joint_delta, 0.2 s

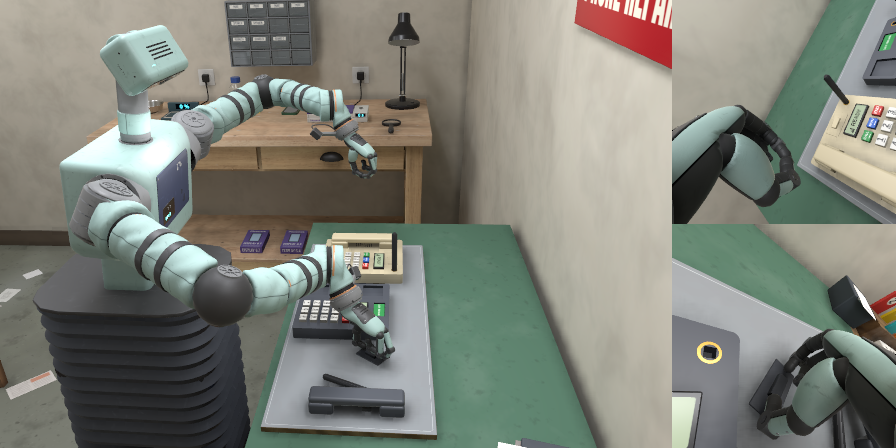R joints 72 51 -79 102 73 -104 143, 534 -203 18, 0 0 -100, 80 -60 0, 18, tips 14 18 91, 14 61 92, 5 37 62. L joints 75 86 -59 117 101 -67 47, 496 253 214, 0 0 -100, -91 42 0, 0, tips 14 -34 90, 16 -43 91, 6 -37 57. Torso joints 259. Base. Camera 578 -1141 756, -10 90 -43, 99 10 -3

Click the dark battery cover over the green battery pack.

R500500500500500500500494t500504500i500495500m500500499 Lt500499499i501502499m500500500 B500500500
